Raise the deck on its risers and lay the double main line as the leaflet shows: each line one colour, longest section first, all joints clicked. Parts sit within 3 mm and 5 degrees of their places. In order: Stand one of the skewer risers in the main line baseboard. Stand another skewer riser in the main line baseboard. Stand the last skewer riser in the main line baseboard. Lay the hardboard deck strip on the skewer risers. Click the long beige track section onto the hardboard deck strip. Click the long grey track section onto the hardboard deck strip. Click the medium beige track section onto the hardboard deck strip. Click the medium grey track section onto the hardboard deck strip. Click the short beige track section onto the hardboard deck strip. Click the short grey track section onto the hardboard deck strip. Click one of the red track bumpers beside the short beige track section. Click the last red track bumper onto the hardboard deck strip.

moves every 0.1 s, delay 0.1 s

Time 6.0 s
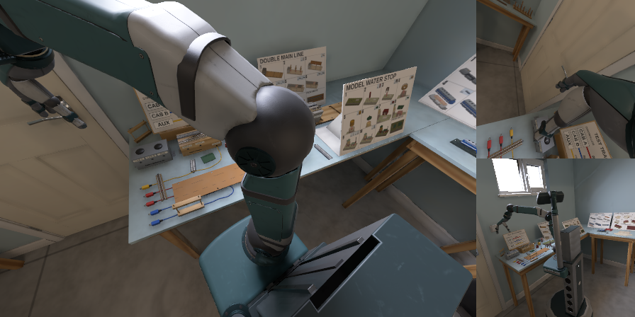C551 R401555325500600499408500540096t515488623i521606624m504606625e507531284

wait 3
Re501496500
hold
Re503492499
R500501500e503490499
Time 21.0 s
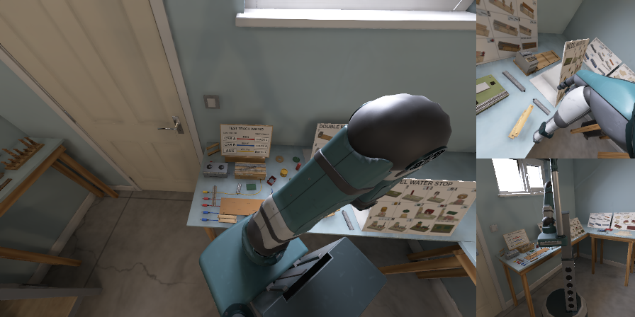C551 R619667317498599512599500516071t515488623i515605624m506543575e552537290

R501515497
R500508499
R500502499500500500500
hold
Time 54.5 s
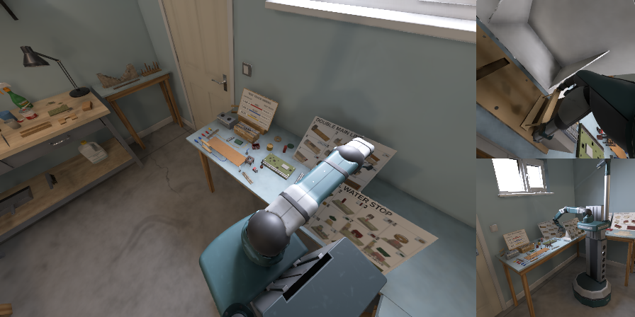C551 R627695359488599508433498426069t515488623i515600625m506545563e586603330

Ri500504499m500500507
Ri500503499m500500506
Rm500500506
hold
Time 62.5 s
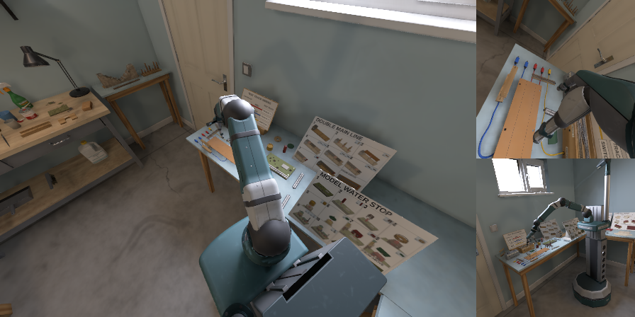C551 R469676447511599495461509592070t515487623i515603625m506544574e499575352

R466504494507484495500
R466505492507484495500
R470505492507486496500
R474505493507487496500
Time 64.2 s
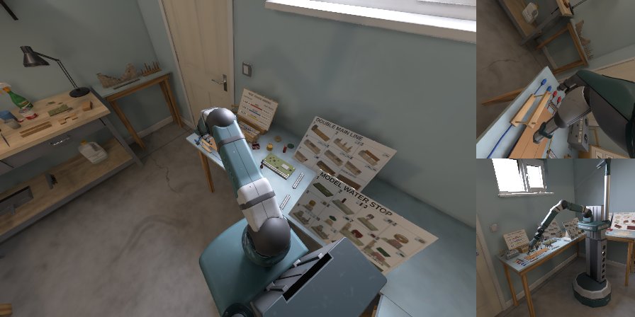C551 R445689442521595522427501569070t515487623i515603625m506544574e486582350

R500518500501500500500
R500511500
R500506499
R500502500
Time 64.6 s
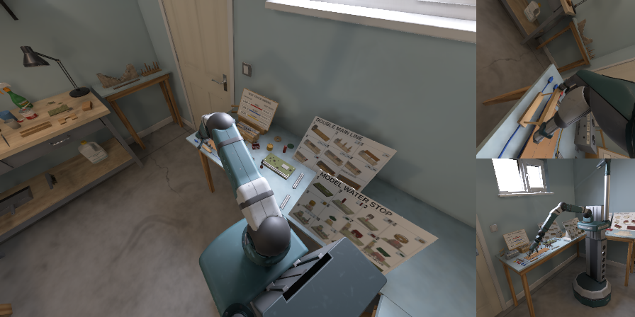C551 R445696442521595522427500568070t515487623i515603625m506544574e485587352

hold
Ri500503499
Ri500504499
Rt500505502i500495501
Ri500496501
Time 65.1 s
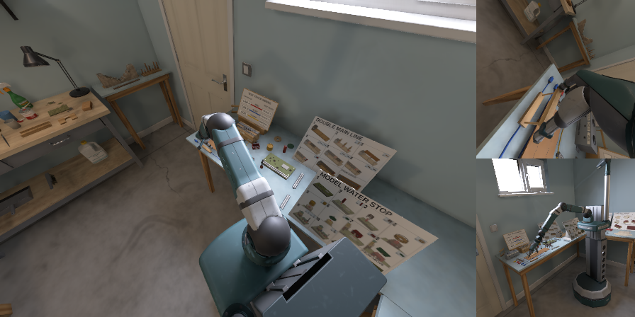C551 R445697442521595522427500568071t515487623i515605624m506544574e485588352

Rt500505501i500492501
Rt500501501i500498501
Rt500508502i500491502m500500499
Rt501516504i501485503m500500497
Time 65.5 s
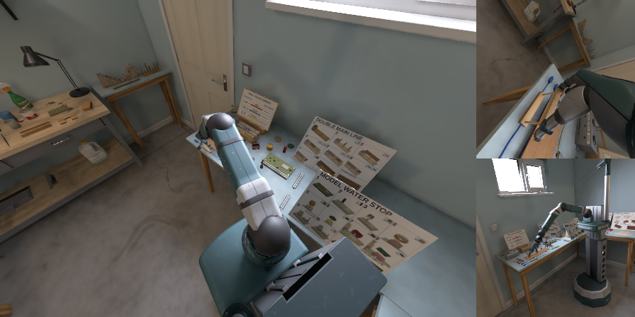C551 R445697442521595522427500568066t515491624i515600625m506544574e485588352

Rt501520503i501479502
Rm500500497
Rt501520503m500500497
Rm500500497
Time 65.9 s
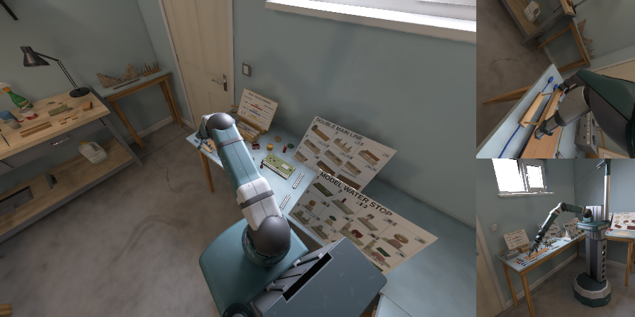C551 R445696442521595522427500568062t515493624i515596626m506544570e485588352

Rm500500497
hold
R500498500m500500497
R500495500
R500491500m500500497
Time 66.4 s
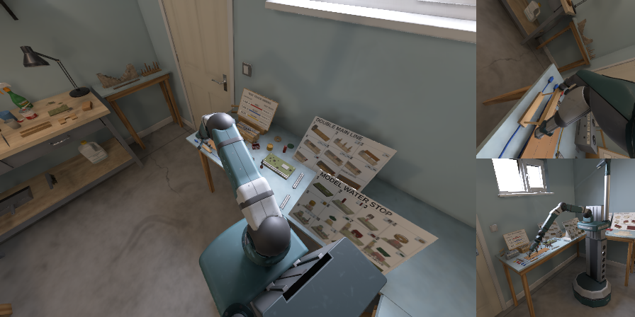C551 R445696442521595522427500568062t515493625i515597626m506544567e485587352

R500488499
R500484499
R500482500m500501499
R500485500
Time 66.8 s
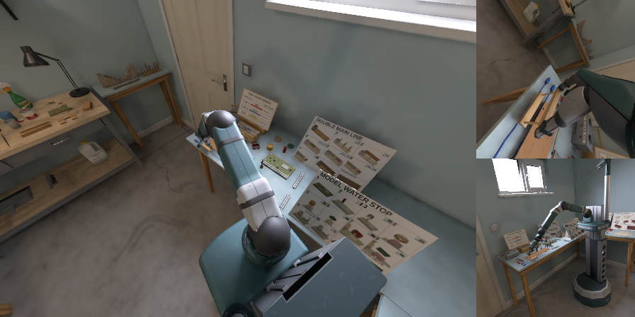C551 R445691442521595523427500568062t515493625i515597626m506544564e486584351

R500489500
hold
R500498500
hold
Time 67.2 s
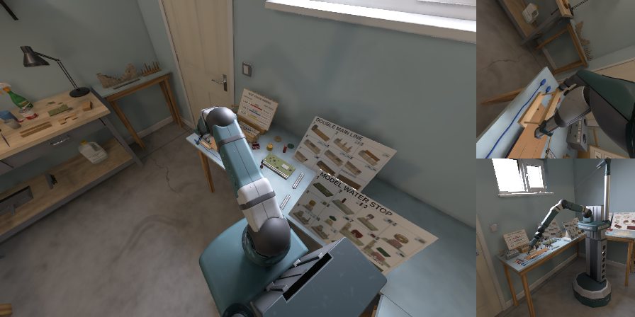C551 R445686442521595522427500568062t515493625i515597626m506545563e486581350

hold
R501490499
R503479498501501501500
R509469493503504504500
R516466486504507507500
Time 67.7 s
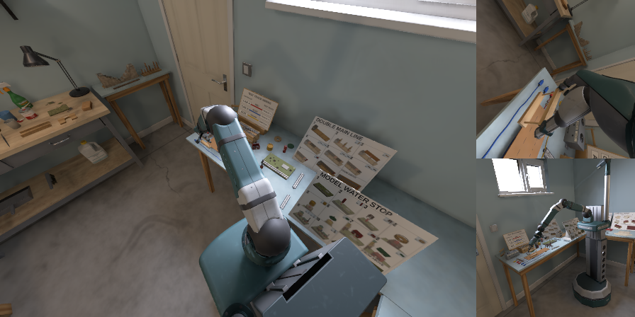C551 R446681441520595523428498569062t515493625i515597626m506545563e488574347

R525467479504510510500
R531472474504513512500
R534478471501514512500
R535483469498514512500
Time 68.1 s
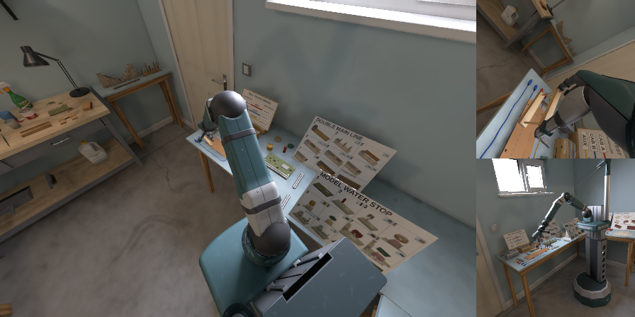C551 R454669433511596527439485578062t515493625i515597626m506545563e494561340

R535488468496515511500
R534491468493515510500
R532494470491514508500
R530495471489514507500
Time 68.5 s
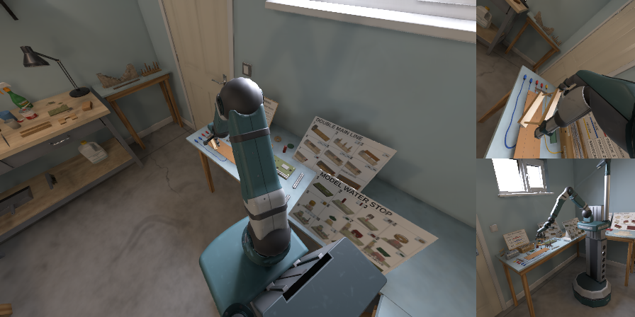C551 R468663419500598521460480589062t515493625i515597626m506545563e501549330

R528497472487514506500
R525497473486513505500
R523498475486512504500
R521499477485512503500
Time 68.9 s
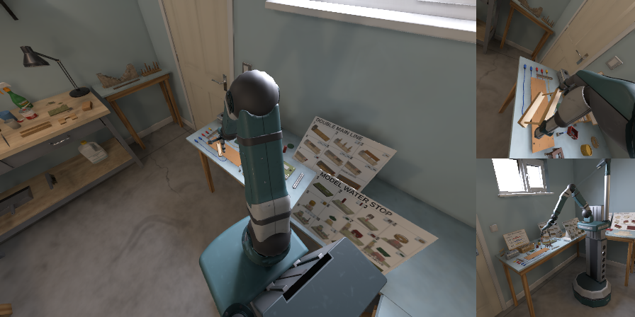C551 R480661405492600503483495598062t515493625i515597626m506545563e508542320

R520500478484512502500
R518499480484511501500
R516499481485510501500
R514500484486510500500
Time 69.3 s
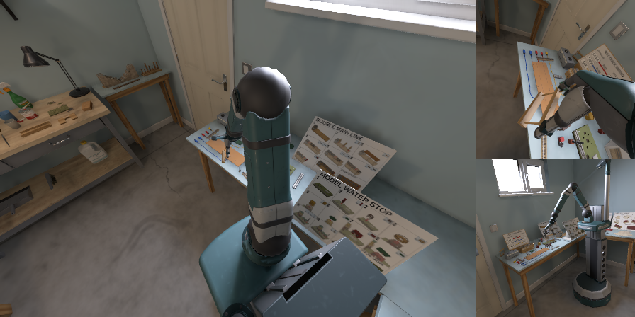C551 R487661395488598485498514599062t515493625i515597626m506545563e510540317

R512501486487508500500
R509500489488507499500
R507500491490505499500
R505500494493504499500
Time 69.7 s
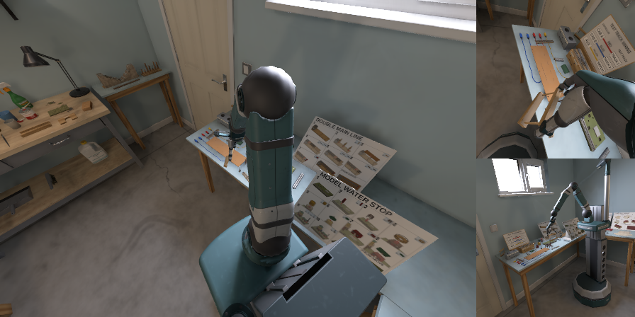C551 R492661388485593467511535593062t515493625i515597626m506545563e512539317

R503500497496502500500
hold
hold
R500500500500500500500
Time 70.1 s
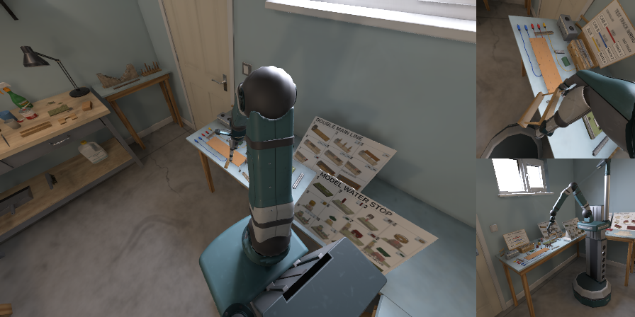C551 R493661386484592463513539591062t515493625i515597626m506545563e512539317

hold
B501500495
B502500487
B503500477
R501500501 B504500469
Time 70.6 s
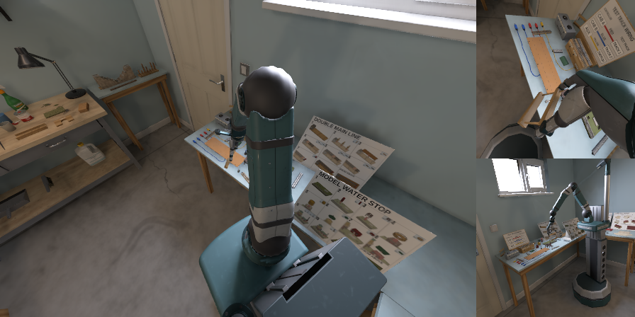C551 R493661386484592463514539591062t515493625i515597626m506545563e512539317

B505500460
B506500451
B507500444
R501500500 B508500438
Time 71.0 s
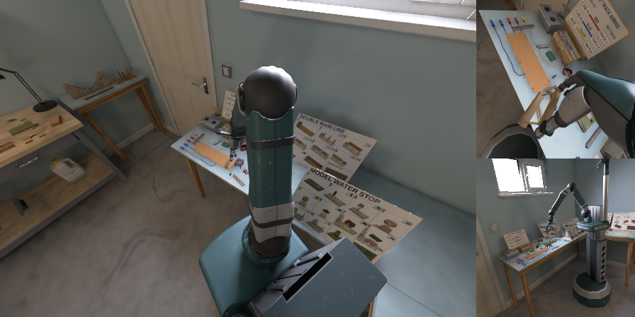C551 R493661387484592463514539591062t515493625i515597626m506545563e511539317

B508499432
B509499426
B510499423
B511499420
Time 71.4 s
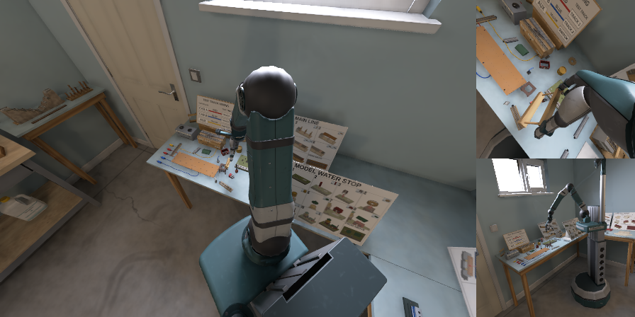C551 R493661386484592463514539591062t515493625i515597626m506545563e512539317

B510499418
B510499416
R501500500 B511499417
B511499418
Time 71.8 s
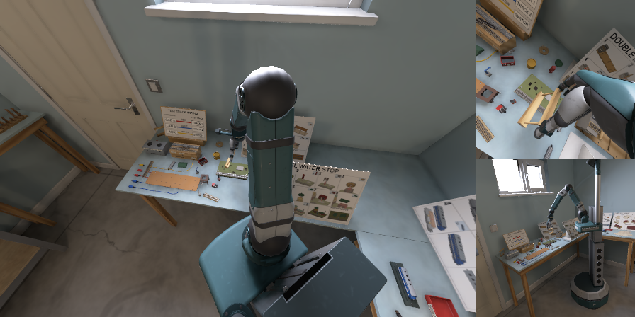C551 R493661387484592463514539591062t515493625i515597626m506545563e511539316

Rt502519503i500482502 B510499421
B509499423
B509499428
B509499433
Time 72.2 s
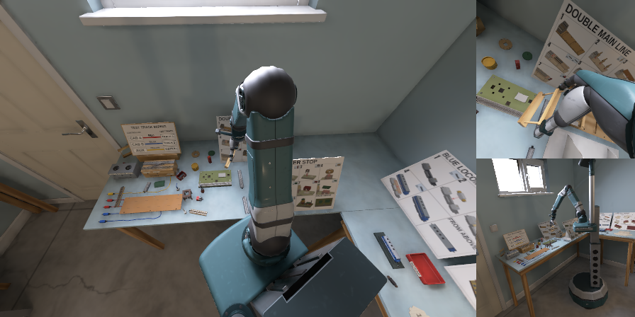C551 R493661387484592463514539591062t517494625i515597626m506545563e511539316

B508499439
B507499446
Rt499518503 B506499454
B505500462
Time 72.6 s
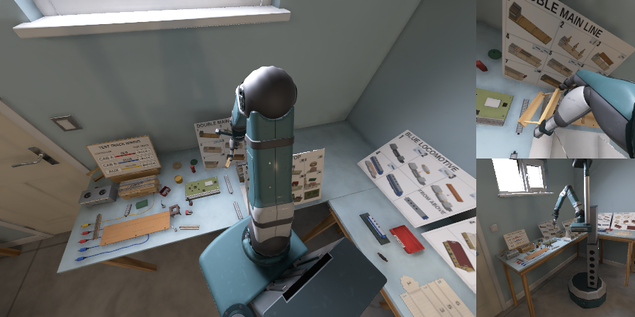C551 R493661386484592463514539591062t517494625i515597626m506545563e511539317

R499500500 B503500470
B502500479
B501500488
R499500499
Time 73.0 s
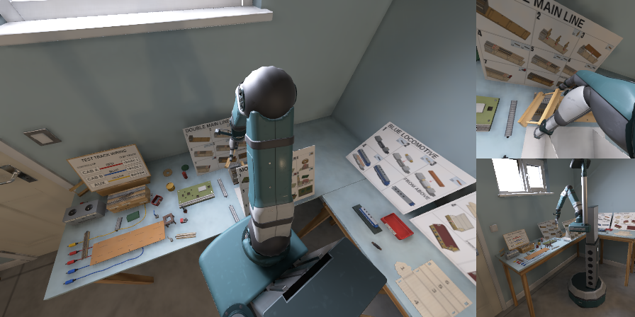C551 R493661387484592463514539591062t516493625i515597626m506545563e512539317

hold
hold
hold
R502500501499503500500
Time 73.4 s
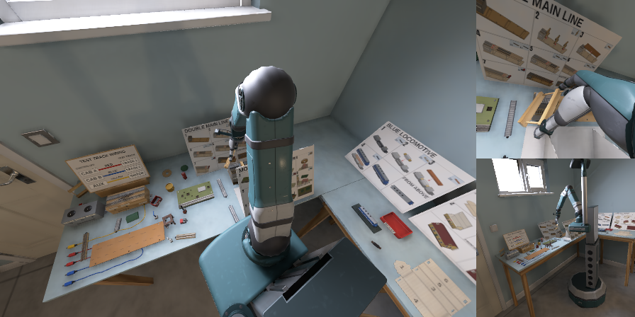C551 R493661386484592463514539591062t516493625i515597626m506545563e512539317

R504500503497507501500
R507500504495511501500
R509500505494513501500
R511501506493515501500
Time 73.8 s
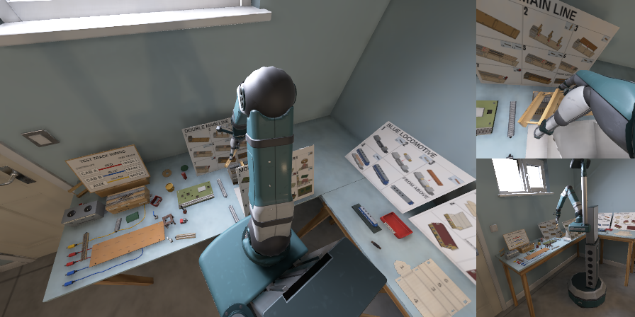C551 R494661387478589460523544587062t516493625i515597626m506545563e512540319

R511501506493517501500t498518503i501481502
R512501506493517501500
R512500506493517501500
R512501506493518500500
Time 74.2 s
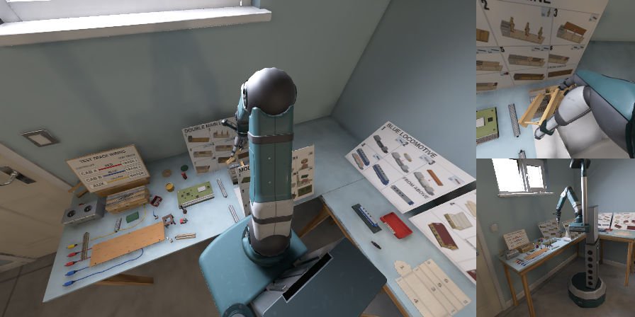C551 R499661390467585458542553574063t514493624i515597626m506545563e514542322

R512501505492518500500
R513501505492517500500t501519503
R512501505493517499500
R512501505493517499500
